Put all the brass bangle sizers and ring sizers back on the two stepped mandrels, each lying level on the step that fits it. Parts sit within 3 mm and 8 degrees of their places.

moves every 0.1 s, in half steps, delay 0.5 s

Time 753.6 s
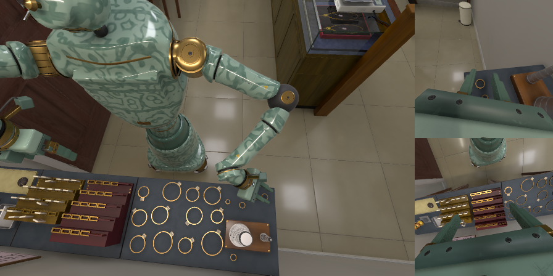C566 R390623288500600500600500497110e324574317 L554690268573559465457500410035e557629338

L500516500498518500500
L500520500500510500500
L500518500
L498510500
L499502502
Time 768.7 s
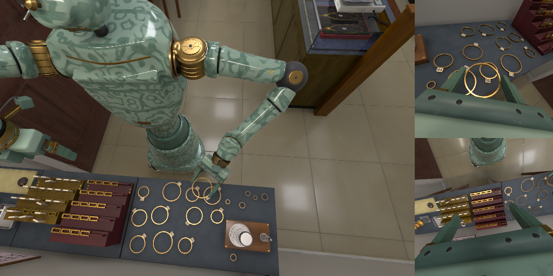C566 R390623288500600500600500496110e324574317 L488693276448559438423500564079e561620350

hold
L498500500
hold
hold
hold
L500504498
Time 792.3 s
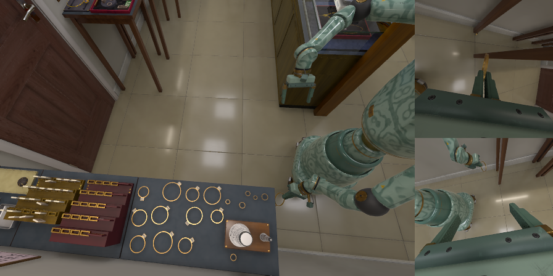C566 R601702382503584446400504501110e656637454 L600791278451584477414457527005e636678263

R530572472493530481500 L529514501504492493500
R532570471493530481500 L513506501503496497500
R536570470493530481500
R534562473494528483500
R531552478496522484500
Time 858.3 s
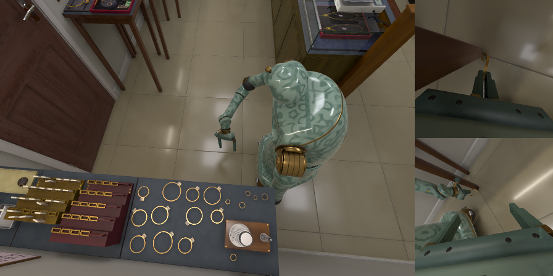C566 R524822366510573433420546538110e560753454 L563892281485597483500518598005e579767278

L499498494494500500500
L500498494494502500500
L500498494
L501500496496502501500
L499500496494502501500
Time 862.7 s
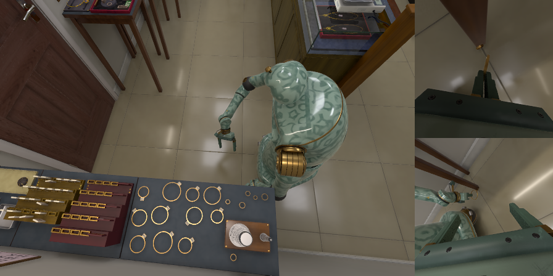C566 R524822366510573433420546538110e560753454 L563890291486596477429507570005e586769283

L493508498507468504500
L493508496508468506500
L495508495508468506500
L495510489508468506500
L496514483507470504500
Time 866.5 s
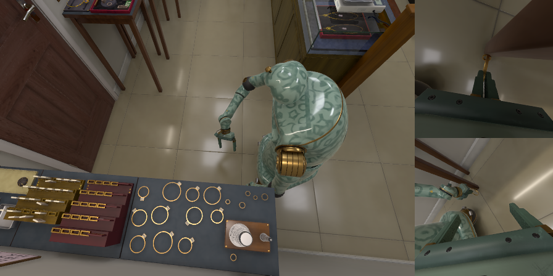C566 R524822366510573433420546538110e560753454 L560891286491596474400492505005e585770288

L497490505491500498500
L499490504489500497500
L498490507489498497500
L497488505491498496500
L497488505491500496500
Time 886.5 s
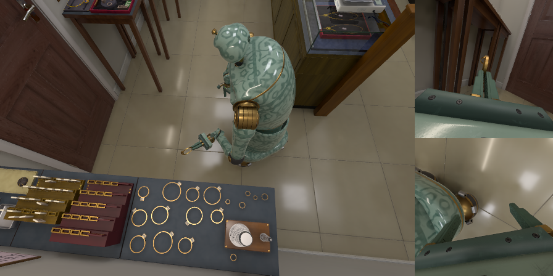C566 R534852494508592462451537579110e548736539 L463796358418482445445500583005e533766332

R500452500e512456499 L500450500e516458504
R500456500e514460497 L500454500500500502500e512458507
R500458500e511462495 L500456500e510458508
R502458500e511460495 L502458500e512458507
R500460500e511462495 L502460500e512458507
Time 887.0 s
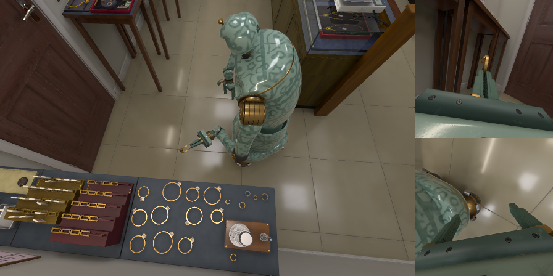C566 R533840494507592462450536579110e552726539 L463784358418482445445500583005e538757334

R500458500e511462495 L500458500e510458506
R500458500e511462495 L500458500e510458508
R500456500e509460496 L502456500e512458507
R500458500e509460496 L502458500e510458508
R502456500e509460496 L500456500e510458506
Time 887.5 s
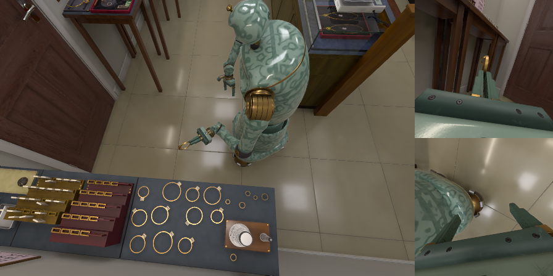C566 R533828495507592462450536579110e555715538 L463772357418481445445499583005e541745335

R502458500e509462496 L500458500e508458506
R502460500e509462494 L500460500e508458508
R502458500e509462496 L500458500e510458508
R502458500e509462496 L502458500e510458506
R500462500e509464494 L502460500e508458506
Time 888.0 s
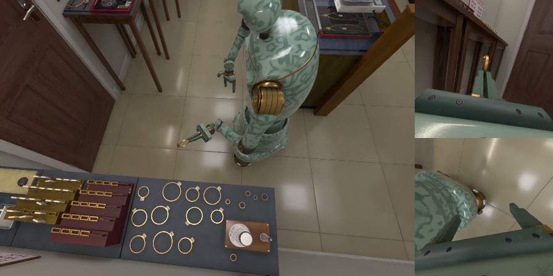C566 R533817495507592462450536579110e558704537 L463760357418481445444499583005e544734337

R500460500e509462494 L500460500e508458508
R500456500e507460496 L500458500e508458508
R502456500e507460496 L502458500e508458506
R502460500e507462494 L500458500e508458506
R502462500e507464494 L500460500e508458508
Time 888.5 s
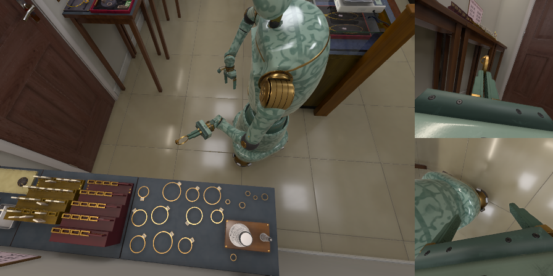C566 R533807495507592462450536579110e561694536 L463750357418481445444499583005e546723339

R500460500e507462494 L502460500e508458508
R500458500e507462494 L502460501500500498500e508458508
R502458500e507462494 L500460500e508458508
R502458500e505462495 L500460500e508458508
R502458500e505462495 L500460500e508458508
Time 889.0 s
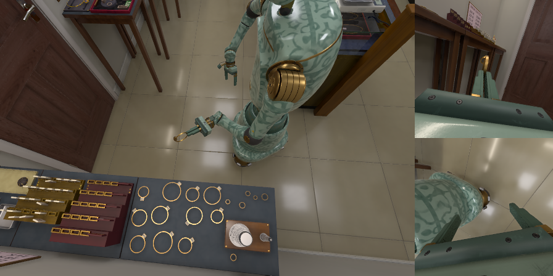C566 R533795494507592462450536579110e563683535 L463738357418481445445499583005e549711341

R500462500e504466493 L502462500e507458511
R502470500500500498500e503472487 L502470500e506458515
R502480500e501480487 L502480500e506468515
R502488501e500488494 L500488500e507482511
hold
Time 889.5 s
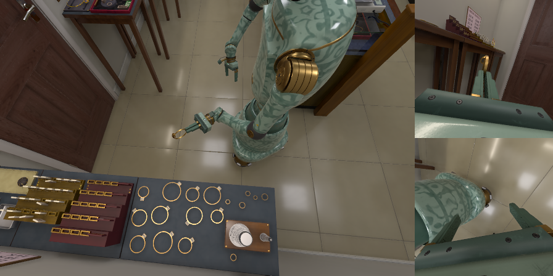C566 R534783494507592462450536579110e565673533 L463728358418482445445500583005e551700344

L500498500
hold
hold
R506498499502500500500 L498486500500504500500
R514500498 L495474503500506500500
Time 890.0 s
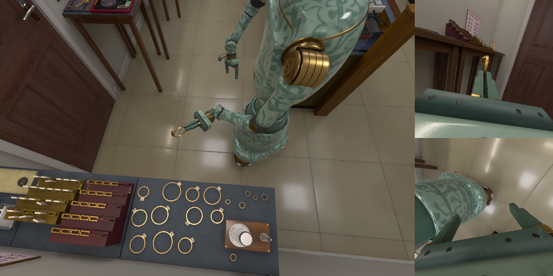C566 R534778494508592462451537579110e565666531 L463722357418482445445500583005e552691347

R524502498504502501500 L489460507500510498500
R534506497506502500500 L485448508500512498500
R538506496506502500500 L485440508500516500500
R538506496506502500500 L486438510500518500500
R541506498506502499500 L486436510500516500500
R541506498506502499500 L485436512502516500500
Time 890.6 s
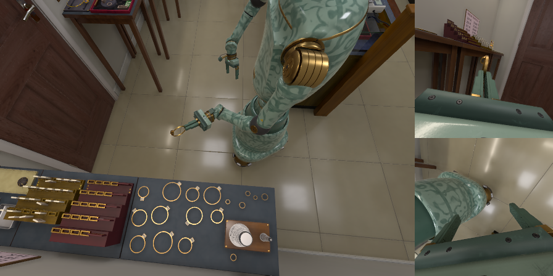C566 R535778494508592463451536579110e566666531 L462720358417483447446500584005e553691345

R541506498506502500500 L486436512502518500500
R541504498508502500500 L486436512500518498500
R541504498508504498500 L488436511500516498500
R541506498506504499500 L488436511502516500500
R537506499506502499500 L491436513502518500500
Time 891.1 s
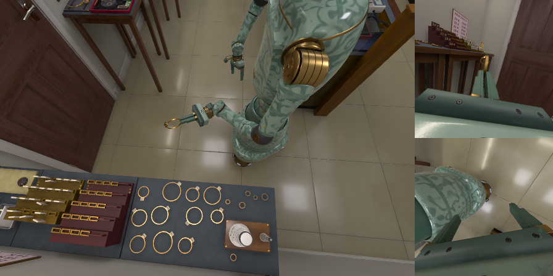C566 R545780494508594468453532582110e570665532 L458705360410484459458501591005e553688332

R531504498 L491436513500518498500e479474460
R523502500504502499500 L493436512500518498500e478472462
R515500500 L493436512500518498500e479472466
L495436514500518498500e480472468
L495436514501518498500
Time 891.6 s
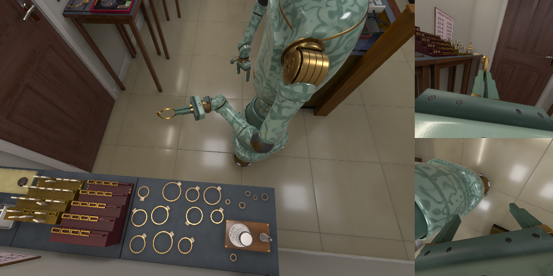C566 R556782493508596474455526585110e576665533 L455688363405487473473500596005e551684321

L497442511501516498500
L498448509500514500500
L498464507500510500500
L499478504500506500500
L500488502
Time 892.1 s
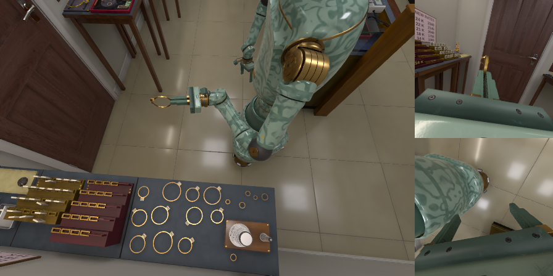C566 R561782493508597477456524587110e579665533 L453671367401490490489501599005e545676311

hold
hold
hold
hold
B502499503
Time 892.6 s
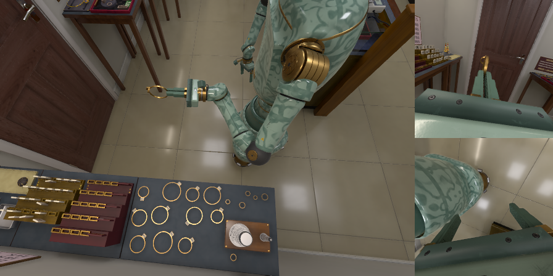C566 R561782493508597477456524587110e579665533 L452660369400491501501500600005e542671306

B504497506
B506496508
B508495511
B510494514
B511493517
B513491519
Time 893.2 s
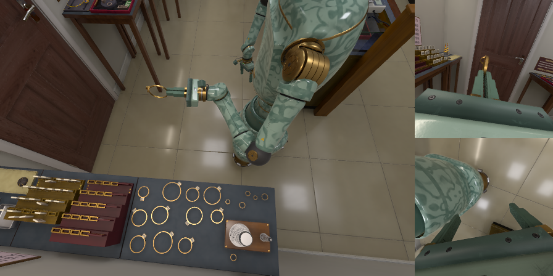C566 R560782494508597477456524586110e578665533 L452659369400491500500500600005e542671306

B515490522
B517489524
B519488527
B521487530
B523486533
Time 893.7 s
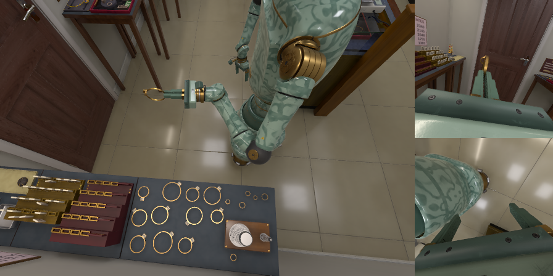C566 R551782495509597477452524584110e568665535 L449659365401491495495500600005e543671307

B524485534
B525485536
B527484538
B529483541
B530482542
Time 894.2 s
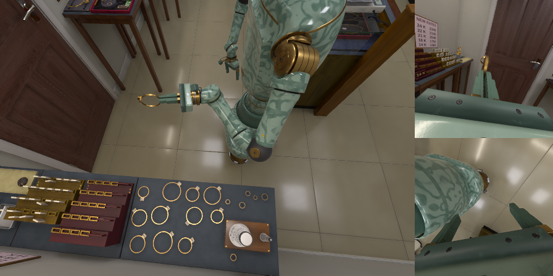C566 R533782498511597478443524579110e547665539 L445659358401491485485500599005e544671309

B531481544
B532480546
B533480548
B534479549
B536479550
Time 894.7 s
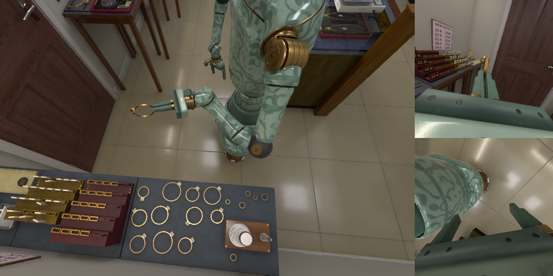C566 R510782498514597480434524571110e516665541 L440659348404491473473500596005e544671313

B536478551
B537478551
B537478552
B538478553
B538477555
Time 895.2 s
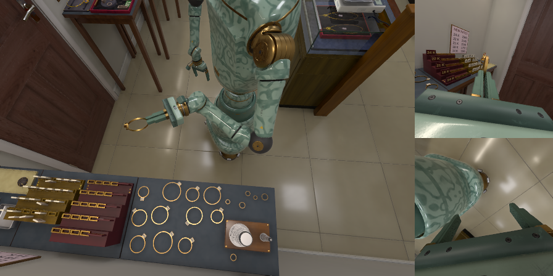C566 R475782493518597483421524557110e477665537 L436659333411491455455500589005e545671317

B539477555
B539477554
B539477554
B539477555
B538477555
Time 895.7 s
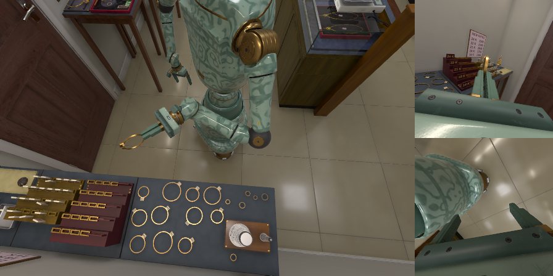C566 R445782483521597486413524542110e435665525 L434659318420491440440500580005e544671322

B538477554
B538478554
B537478553
B537478552
B536478551
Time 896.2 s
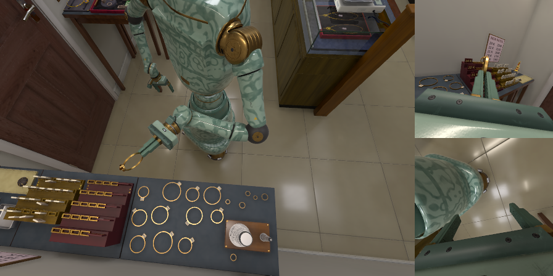C566 R409782462523597491405524521110e394665503 L436659299436491424423500564005e543671327

B535479550
B534480548
B534480547
B533480546
B531481545
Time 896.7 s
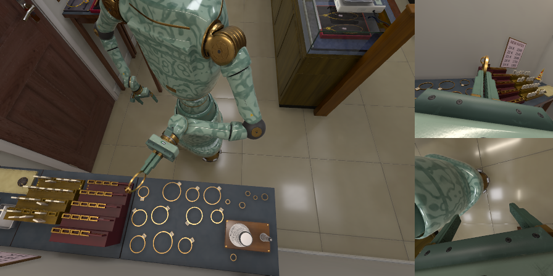C566 R383782437524597496403524502110e360665474 L442659283453491412412500548005e540671332

B530482543
B529483541
B527483538
B525484536
B524485534
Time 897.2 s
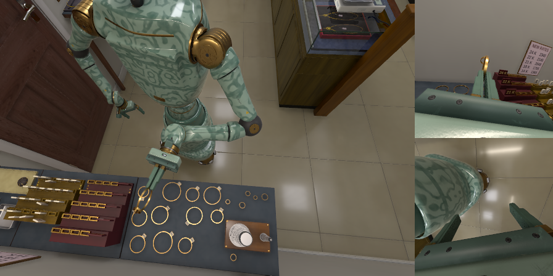C566 R364782411525597501404524485110e334665443 L449659270469491405405500531005e537671336

B523486532
B521487530
B519488528
B517490525
B515491522
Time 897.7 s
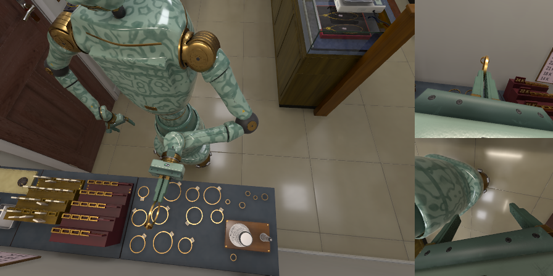C566 R352782388524597504408524471110e317665414 L457659260483491402401501517005e534671338

B513491519
B512492516
B510494514
B508495511
B506496508
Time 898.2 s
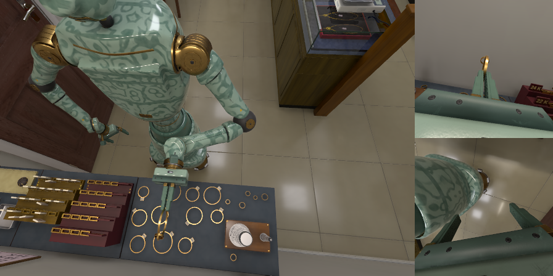C566 R345782370524597507411524461110e308665391 L463659254494491401400500506005e532671340

B504498506
hold
hold
hold
hold
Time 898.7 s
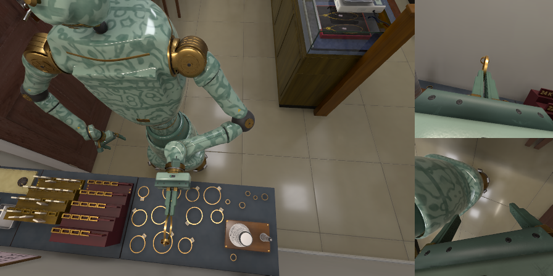C566 R343782360523597508413524456110e304665378 L467659251499491400400500501005e531671341

hold
hold
L506504500502500500500
L513510501506500500500
L523516500508500500500
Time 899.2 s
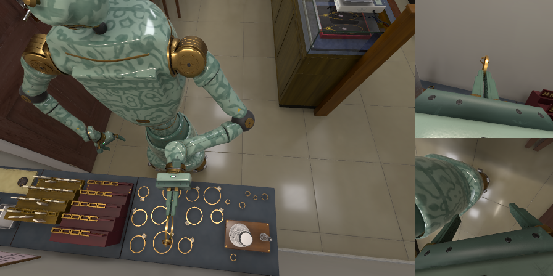C566 R343782359523597508414524456110e303665376 L467659250500491400400500500005e531671341

L529522501513500501500
L535526499515498500500
L535530499515498500500
L535530499516500500500
L535530499516500500500
L533530500516500500500
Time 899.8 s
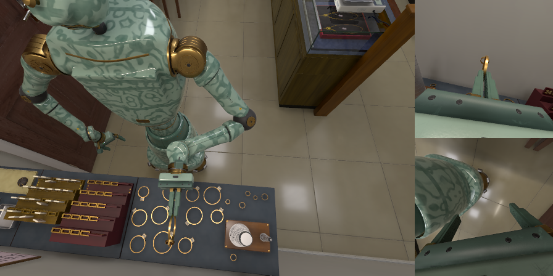C566 R343782359523597508414524456110e303665376 L470662250500495400400500500005e533670342

L533532500516500500500
L532530498516500500500
L532530498516500500500
L532530496516500500500
L530532496518500499500
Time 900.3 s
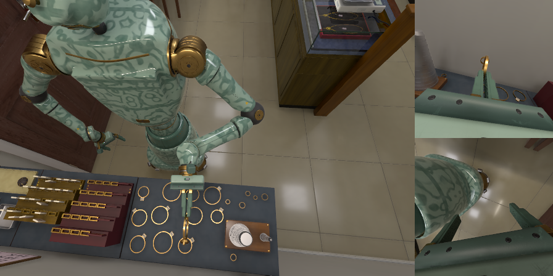C566 R343782359523597508414524456110e303665376 L479669250500509400400500500005e540664345

L528530497516502498500
L522524498512502499500
L516516498510500499500
L510510498
L504504499502500500500
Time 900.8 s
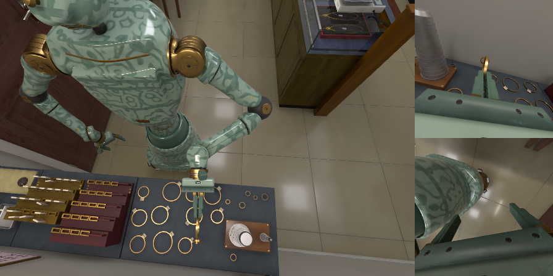C566 R343782359523597508414524456110e303665376 L488678250500525403400500500005e545657347

hold
hold
hold
L500500500502500501500
L500502502506500500500
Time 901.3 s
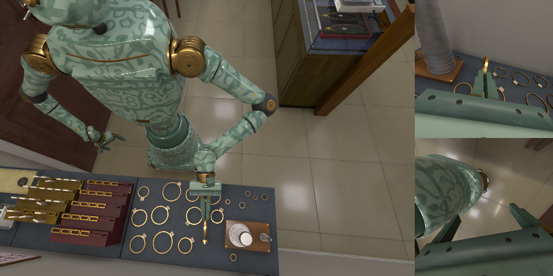C566 R343782359523597508414524456110e303665376 L494684249500535406400500500005e548653347

L502504501508500500500
L500504500512500499500
L500504498514500498500
L500506500514500498500
L502506500516500498500
L501504498516500500500
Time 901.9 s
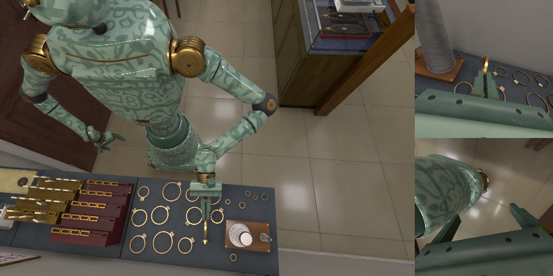C566 R343782359523597508414524456110e303665376 L494685249499538407400500501005e548653347

L500502498518500499500
L500500498520500499500
L499498496522500498500
L499496494522500498500
L499496494522500498500
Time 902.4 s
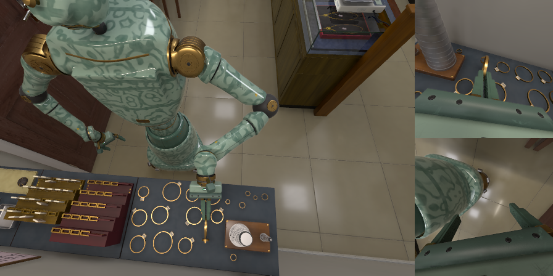C566 R343782359523597508414524456110e303665376 L494686249500549413400501501005e548651344

L501494496522500498500
L500494494522500498500
L500494494520500499500
L500496492520500499500
L500496492522500498500
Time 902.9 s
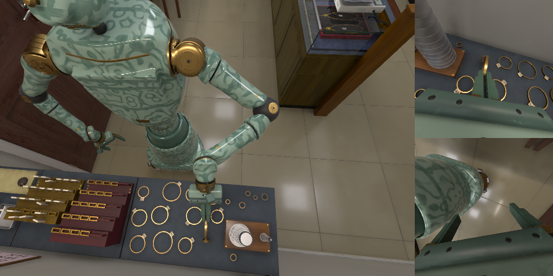C566 R343782359523597508414524456110e303665376 L494687248500563423400501501005e547648338

L500496492522500498500
L500496492522500498500
L499496490522500498500
L499496490522500498500
L499496490522500498500
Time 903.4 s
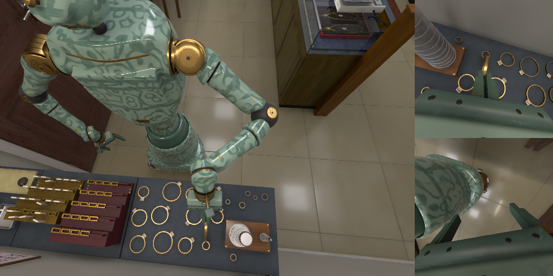C566 R343782359523597508414524456110e303665376 L494686246501579439400502501005e545646331

L499494490520500499500
L499492488520500499500
L499492488522500498500
L499494490520500499500
L500494492516500500500
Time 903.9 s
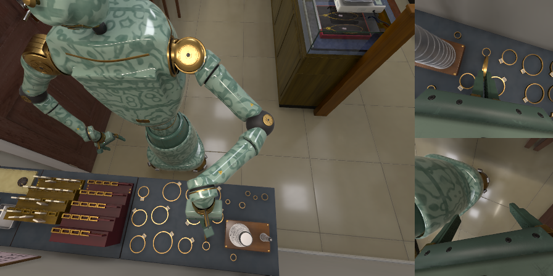C566 R343782359523597508414524456110e303665376 L494685243502589455400503502005e539644322

L500494494510500499500
L499496496506500499500
hold
hold
hold
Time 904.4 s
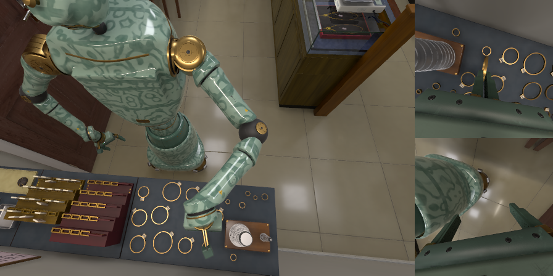C566 R343782359523597508414524456110e303665376 L494683240502597475400503503005e532641313

L501490510
L501480518500498502500
L499474529496494507500
L497474536491488515500
L495482536486484520500
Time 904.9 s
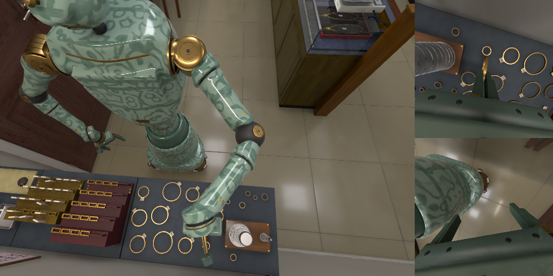C566 R343782359523597508414524456110e303665376 L493683239503598482400503503005e530640310

L494490534485484522500
L494496533484484525500
L493496531484482525500
L495498528483482523500
L494500526483482523500
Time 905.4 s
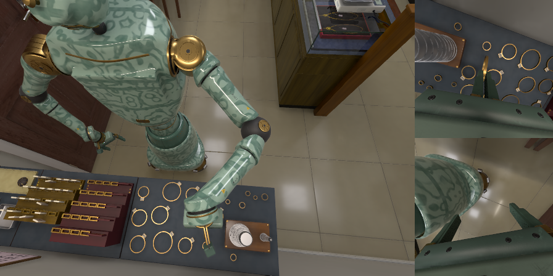C566 R343782359523597508414524456110e303665376 L493678244498598478400498498005e535639314

L494502526484482525500
L494502526484482525500
L496502524483482523500
L496502524483482523500
L498502523483482523500
